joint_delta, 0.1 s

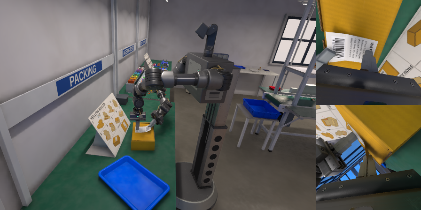R joints 38 23 -107 110 42 -33 -34, 417 52 101, 63 70 -32, -50 6 -87, 0. L joints 91 1 -126 85 -55 5 80, 511 55 92, -1 0 -100, 100 -9 -1, 0. Torso joints 834. Base. Camera 610 1115 774, -20 -89 -42, -98 18 8

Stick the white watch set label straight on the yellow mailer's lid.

R501500500499498500502503 L493498497492503497496501 B500500500
